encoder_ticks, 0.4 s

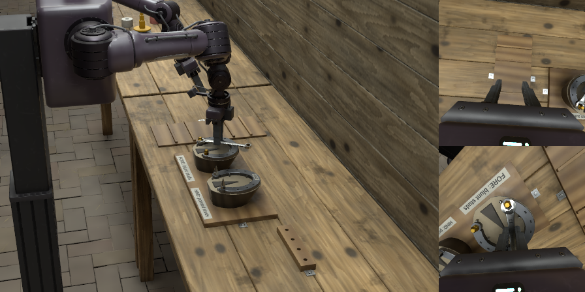R joints 90 -10 -117 70 -64 8 -157, 456 92 95, 0 0 -100, 52 85 0, 13. L joints 80 85 -97 121 -53 -22 -61, 459 349 169, 43 -1 -90, 0 -100 1, 44. Torso joints 859. Camera -25 -1727 1029, 23 86 -45, 97 -25 2
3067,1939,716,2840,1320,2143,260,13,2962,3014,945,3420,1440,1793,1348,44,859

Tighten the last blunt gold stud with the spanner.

3067,1940,718,2846,1319,2140,264,0,2962,3014,945,3420,1440,1793,1349,44,859
